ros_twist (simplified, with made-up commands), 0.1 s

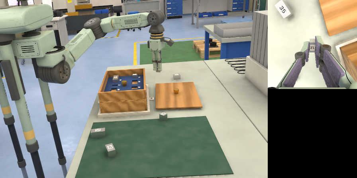R 714 150 937, 0 0 -100, -41 -91 0, 11. Base. Camera 654 -1160 1357, -5 92 -38, 100 3 -8

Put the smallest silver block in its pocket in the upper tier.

twist: {linear: {x: -0.087, y: -0.083, z: 0.191}, angular: {x: -0.02, y: -0.01, z: 0.16}}
gripper: {position: 0.007}
cmd_vel: {linear: {x: 0.000, y: 0.000}, angular: {z: 0.00}}
